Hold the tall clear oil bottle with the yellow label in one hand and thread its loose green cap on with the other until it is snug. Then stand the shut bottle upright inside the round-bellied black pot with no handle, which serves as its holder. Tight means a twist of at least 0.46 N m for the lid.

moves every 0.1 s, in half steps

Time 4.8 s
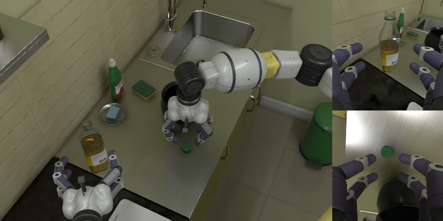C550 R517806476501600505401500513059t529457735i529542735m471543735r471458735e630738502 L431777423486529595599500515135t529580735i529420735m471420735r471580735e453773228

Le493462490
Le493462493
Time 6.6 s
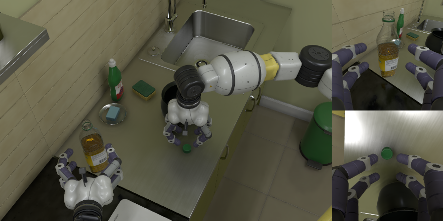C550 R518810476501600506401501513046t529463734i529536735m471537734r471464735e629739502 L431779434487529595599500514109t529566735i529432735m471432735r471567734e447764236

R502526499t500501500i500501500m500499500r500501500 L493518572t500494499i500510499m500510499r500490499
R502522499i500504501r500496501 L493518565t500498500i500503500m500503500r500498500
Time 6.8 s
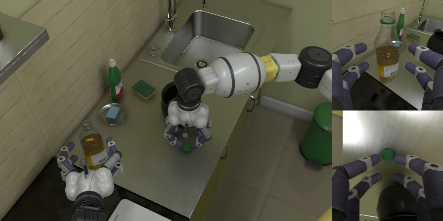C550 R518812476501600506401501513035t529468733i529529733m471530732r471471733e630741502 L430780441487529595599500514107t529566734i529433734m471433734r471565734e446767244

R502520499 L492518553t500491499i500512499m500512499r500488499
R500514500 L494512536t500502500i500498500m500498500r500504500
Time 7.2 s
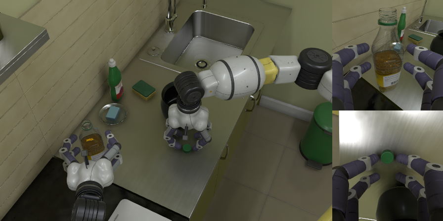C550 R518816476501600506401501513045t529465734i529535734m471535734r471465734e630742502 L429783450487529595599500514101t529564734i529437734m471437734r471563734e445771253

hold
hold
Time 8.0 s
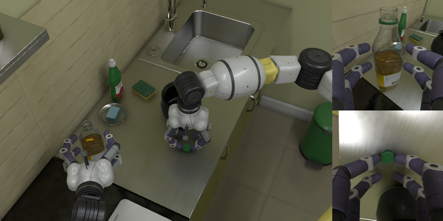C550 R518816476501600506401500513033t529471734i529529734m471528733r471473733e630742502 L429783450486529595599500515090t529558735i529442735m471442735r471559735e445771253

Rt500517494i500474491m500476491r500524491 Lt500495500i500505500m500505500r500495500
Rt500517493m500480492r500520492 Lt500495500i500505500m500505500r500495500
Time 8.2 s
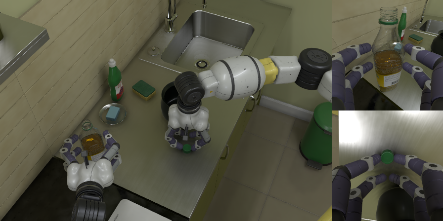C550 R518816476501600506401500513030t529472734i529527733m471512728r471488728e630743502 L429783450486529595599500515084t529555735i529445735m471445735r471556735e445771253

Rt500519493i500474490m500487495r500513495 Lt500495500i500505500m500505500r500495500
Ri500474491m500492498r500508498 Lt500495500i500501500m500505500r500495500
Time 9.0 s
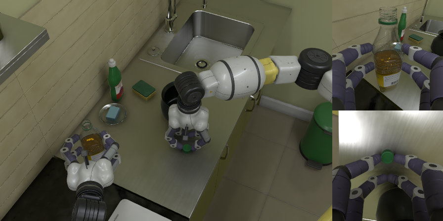C550 R518816476501600506401500513030t529472734i529528734m471511728r471490728e630743502 L429783450486529595599500515073t529547734i529448734m471452734r471550734e445772253

Lm500527493
Li500527494
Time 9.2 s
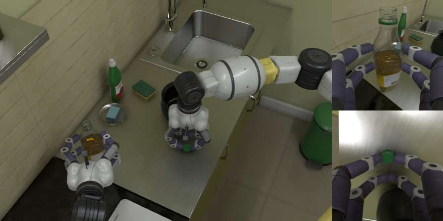C550 R518816476501600506401500513030t529472734i529528734m471511728r471490728e630743502 L429783450486529595599500515072t529547734i529449734m471452734r471550734e445772253

hold
hold
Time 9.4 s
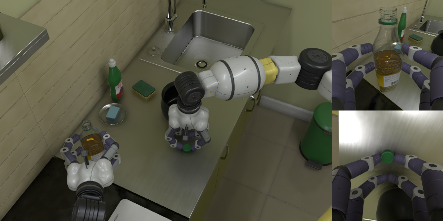C550 R518816476501600506401500513030t529472734i529528734m471511728r471490728e630743502 L429783450486529595599500515072t529547734i529449734m471452734r471550734e445772253

R500484500 L499488498
R500466500 L503476498
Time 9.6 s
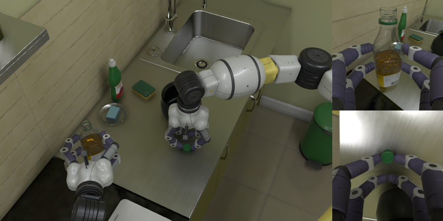C550 R518814476501600506401500513030t529472734i529528734m471511728r471490728e630742502 L429783450486530594599500515072t529547734i529449734m471452734r471550734e445771253

R502436499501500502500 L521460492500504500500
R502414499 L547454486500508500500
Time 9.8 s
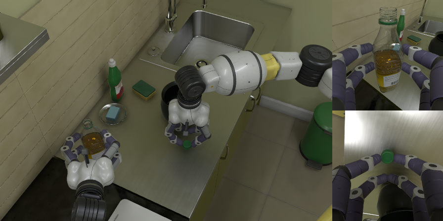C550 R518806476500600507401499513030t529472734i529528734m471511728r471490728e630739502 L431779449488530595599500513072t529546734i529449734m471452734r471550734e444770252

R504398502501500504500 L571464478501512502500
R502396503502500506500 L588484471500514500500
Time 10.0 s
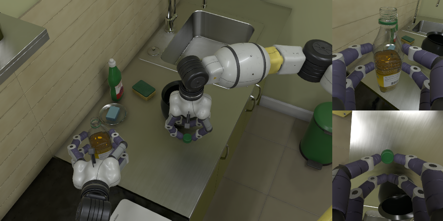C550 R518795476498600507401497513030t529472734i529528734m471511728r471490728e631733502 L440776446491530595600500509072t529546734i529449734m471452734r471550734e444768250

R505396504503500508500e517422503 L595496471500516500500
R505394504503502508500e522416504 L599496473502518499500e503484473
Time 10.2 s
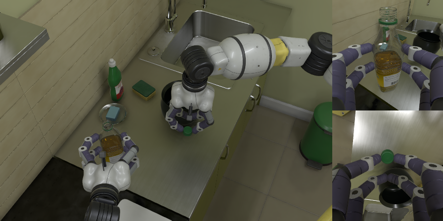C550 R518784476495599509401494513030t529472734i529528734m471511728r471490728e633725503 L451776443496530595600500504072t529546734i529449734m471452734r471550734e445767247

R506394505503502510500 L596496479502518499500e501484482
R505396506503500510500 L602496487500520500500
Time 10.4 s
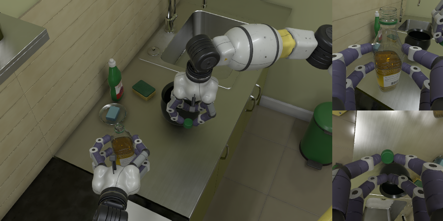C550 R519775477492599510401490514030t529472734i529528734m471511728r471490728e636718503 L458776441501529596600500499072t529547734i529449734m471452734r471550734e445766244

R505396506501500509500 L602500495500520500500
R504396505501500509500 L599498500500518500500
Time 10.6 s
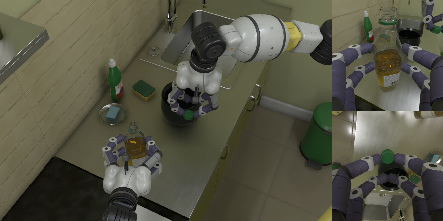C550 R519761478487599510402486513030t529472734i529528734m471511728r471490728e638713503 L472776441508529595600501491072t529547734i529449734m471452734r471550734e445766245

R505398506503500510500 L599498507499518498500
R506396505503500510500 L604496514499520498500
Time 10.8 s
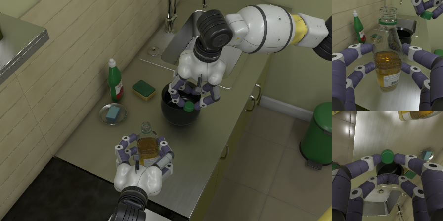C550 R519750478483598511403481513030t529472734i529528734m471511728r471490728e639707503 L483776442514530595599500486072t529547734i529449734m471452734r471550734e445767247

R504398495502500506500e507442485 L599496517500518500500e492506540
R498400480e500416470 L599498517502518499500e493510545
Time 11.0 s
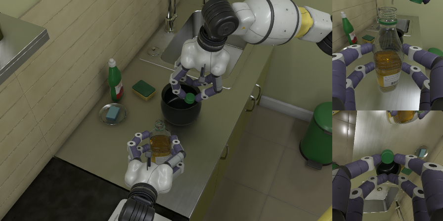C550 R519739477481597511403479513030t529472734i529528734m471511728r471490728e641702502 L494776444519530593598501479072t529547734i529449734m471452734r471550734e444769252

R492418451499500491500e473410446 L592498517502516499500e494512546
R487444428496500481500e447412424 L583498516500516500500
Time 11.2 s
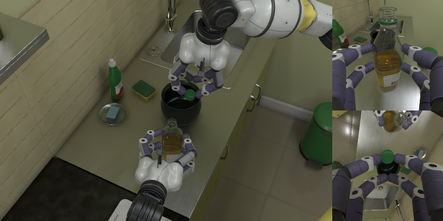C550 R519730471485598510402484513030t529472734i529528734m471511728r471490728e639692496 L504776445524529592597501474072t529547734i529449734m471452734r471550734e444770257

R481478413493500473500e431422412 L567496518500514500500
R482506417496502474500e433446418 L549498514500510497500
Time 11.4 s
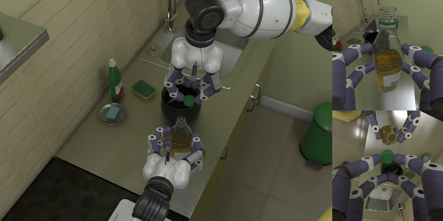C550 R517729462496600507401495513030t529472734i529528734m471511728r471490728e631683487 L511776447528530591595500470072t529547734i529449734m471452734r471550734e443771262

R488534447498500484500e457486457 L536498509500508497500
R496550481499500496500e487516499 L521498505
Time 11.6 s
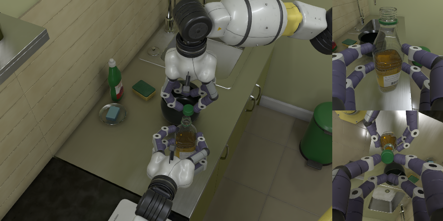C550 R516733457502600507401501513030t529472734i529528734m471511728r471490728e625681481 L514776448530529591595500468072t529547734i529449734m471452734r471550734e443772265

R502546503e507522520
R504530505 L504496502
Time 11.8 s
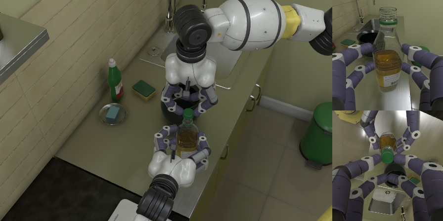C550 R517738458501600507401500514030t529472734i529528734m471511728r471490728e625683482 L515776448531530590595500468072t529546734i529449734m471452734r471550734e443773266

R502512499
R500504497
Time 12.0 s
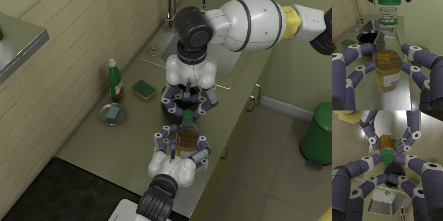C550 R517739457500600507401500514030t529472734i529528734m471511728r471490728e626684483 L515776448531529590595500468072t529547734i529449734m471452734r471550734e443772266

hold
hold
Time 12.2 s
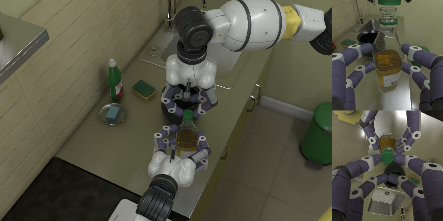C550 R517739457500600507401499514030t529472734i529528734m471511728r471490728e626684484 L515776448531529590595500468072t529547734i529449734m471452734r471550734e443772265

R500500500
R498502501
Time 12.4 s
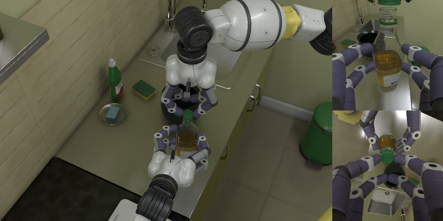C550 R517739457500600506401499514030t529472734i529528734m471511728r471490728e626684484 L515776448531529590595500468072t529547734i529449734m471452734r471550734e443772266

R497504502
R498508501
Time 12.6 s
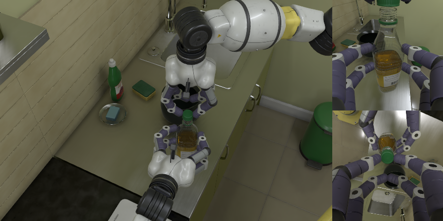C550 R516739458500600506401500514030t529472734i529528734m471511728r471490728e626684484 L515776448531529590595500468072t529546734i529449734m471452734r471550734e443772266

R500510500
R502510499
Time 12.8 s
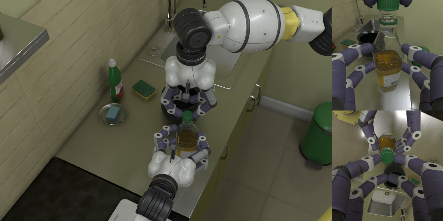C550 R516741458500600506401500514030t529472734i529528734m471511728r471490728e626685484 L515776448531529590595500468072t529547734i529449734m471452734r471550734e443772266

R500508500
R500510500
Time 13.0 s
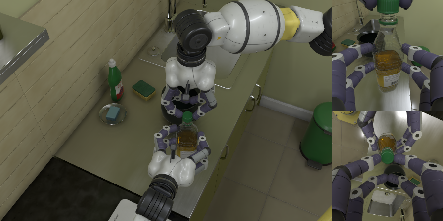C550 R516742458500600506401500514030t529472734i529528734m471511728r471490728e626686484 L515776448531529590595500468072t529547734i529449734m471452734r471550734e443772266

R500510500
R500510500t500518494i500473490
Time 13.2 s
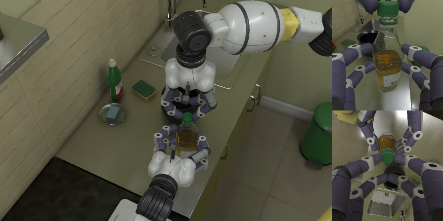C550 R516743458500600506401500514029t529472734i529528734m471511728r471490728e626686485 L515776448531529590595500468072t529546734i529449734m471452734r471550734e443772266

R502510499
R502510499
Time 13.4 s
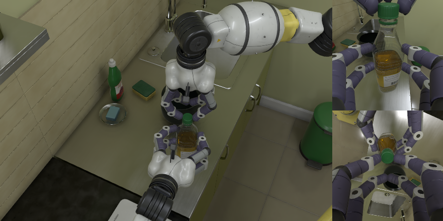C550 R516744458500600506401499514029t530472734i529528734m471511728r471490728e626687485 L515776448531530590595499468072t529547734i529449734m471452734r471550734e443772266

R500498500 L500496500
hold
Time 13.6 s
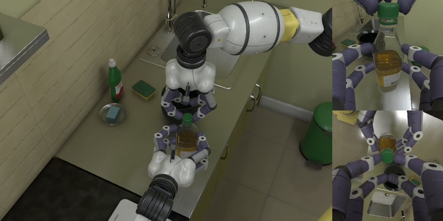C550 R516743458500600506401499514030t530472734i529528734m471511728r471490728e626687485 L515776449531529590595500468072t529546734i529449734m471452734r471549734e443773266

hold
L500498497
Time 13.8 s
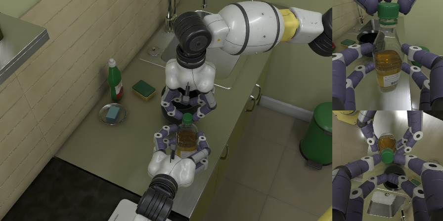C550 R516743458500600506401500514030t530472734i529528734m471511728r471490728e626687485 L515776448531529590595499468072t529546734i529449734m471452734r471549734e443772266

hold
hold
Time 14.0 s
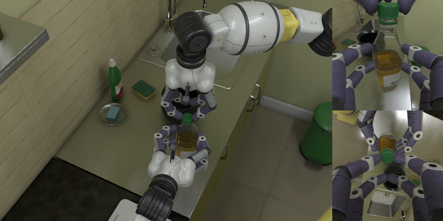C550 R516743458500600506401500514030t530472734i529528734m471511728r471490728e626687485 L515776448531529590595499468072t529546734i529449734m471452734r471549734e443772266

R506500498500518500500
R510500497500538500500t500526490i500462483m500481491r500519491
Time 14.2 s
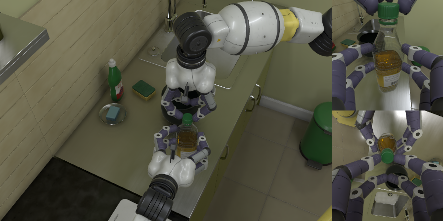C550 R517744457501600506403500523029t529472734i529528734m471510728r471490728e626686485 L515776448531530590595499468072t529546734i529449734m471452734r471549734e443772266

R514500495500560500500t500529487i500458480m500478488r500522488
R517500490500580500500t500531487i500455479m500476487r500524487e512474493
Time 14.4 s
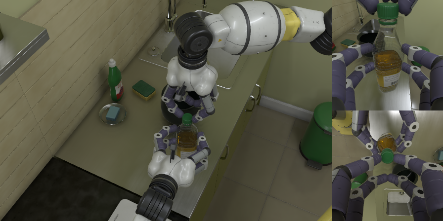C550 R519744457502600506412499547029t529473734i529528734m471510728r471490728e627685485 L515776448531529590595499468072t529546734i529449734m471452734r471549734e443772266

R518502487498588501500e520448483
R518500484498592501500m500476488r500524488e520448483
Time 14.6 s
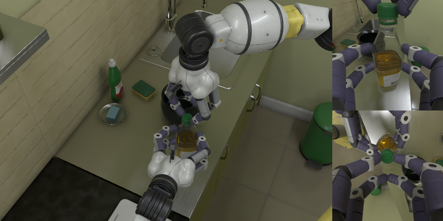C550 R520744455504600505433499574029t529473734i529527734m471510728r471490728e629680483 L515776448531529590595499468072t529546734i529449734m471452734r471549734e443772265

R516500481498596501500e515464487
R510500480498594501500e509474489
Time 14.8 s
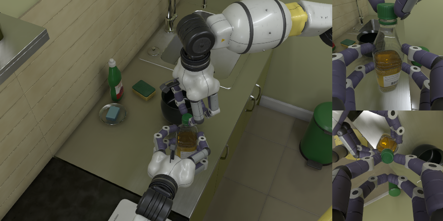C550 R522744453505600503463499593029t529473734i529527734m471510728r471490728e631676481 L515776448531529590595499468072t529546734i529449734m471452734r471549734e443772265

R506500478497596500500e508474487
R502500476498598501500e505472484
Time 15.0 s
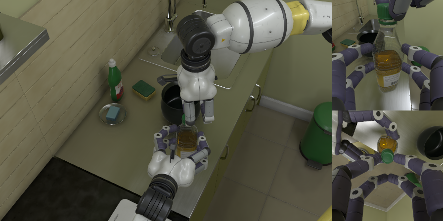C550 R523744450506600501499500600029t529473734i529527734m471510728r471490728e631673480 L515776448531529590595499468072t529546734i529448734m471452734r471549734e443772266

R498500477498596501500e506472481
R492502476498598501500e505472479
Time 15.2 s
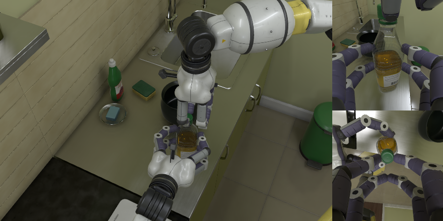C550 R522744448505600498536500593029t529473734i529527734m471510728r471490728e632669478 L515776448531530590595499468072t529546734i529449734m471452734r471549734e443772266

R488500479498596501500e504472478
R487500482498586501500e502474479
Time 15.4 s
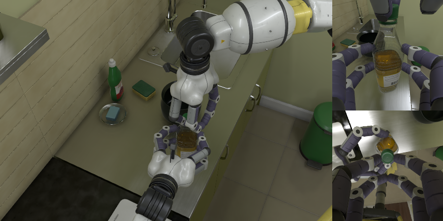C550 R521744445504600497566500575029t529473734i529527734m471510728r471490728e632666475 L515776448531530590595499468072t529546734i529448734m471452734r471549734e443772266

R485500486498584501500e499484486
R480500490498592501500e499486486
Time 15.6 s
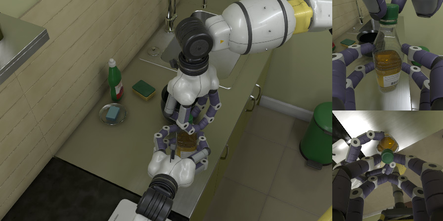C550 R520744444503600496582500558029t529473734i529527734m471510728r471490728e632664473 L515776448531530590595499468072t529546734i529449734m471452734r471549734e443772266

R477500492500600503500
R475500493500602503500
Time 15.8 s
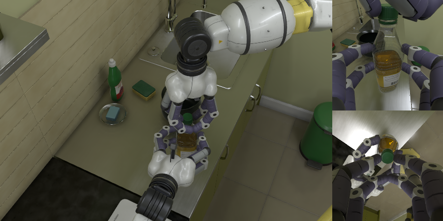C550 R516744443501600495599500513029t529473734i529527734m471510728r471490728e632662470 L515776449531530590595499468072t529546734i529449734m471452734r471549734e443772266

R474500499501602502500
R475500506501600502500e499466461
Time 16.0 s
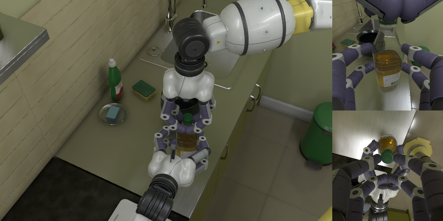C550 R514744443499600495599500484029t529473734i529527734m471510728r471490728e631659466 L515776448531530590595500468072t529546734i529449734m471452734r471549734e443772266

R475500510500600503500e502462459
R481500514500598503500e503464460
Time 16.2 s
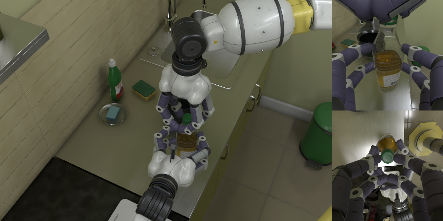C550 R511744444498600495586500449029t529473734i529527734m471510728r471490728e630655462 L515776448531530590595500468072t529546734i529449734m471452734r471549734e443772266

R485500516502590503500
R487500517502580503500
